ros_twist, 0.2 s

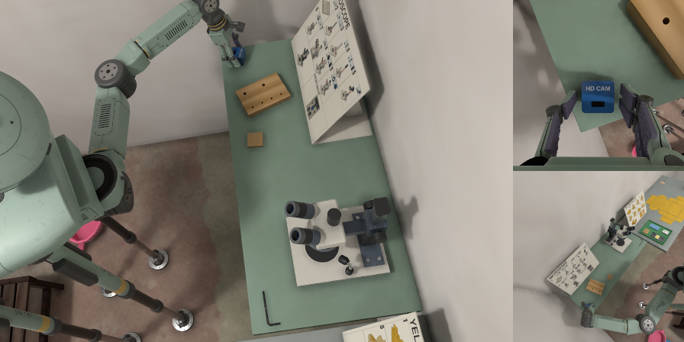R 766 392 32, 20 -17 -97, -65 -76 0, 70. Base. Camera 459 -617 1295, 11 41 -90, 88 -46 -10

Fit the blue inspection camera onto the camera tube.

twist: {linear: {x: 0.001, y: 0.000, z: -0.003}, angular: {x: 0.00, y: 0.00, z: 0.00}}
gripper: {position: 0.034}
cmd_vel: {linear: {x: 0.000, y: 0.000}, angular: {z: 0.00}}
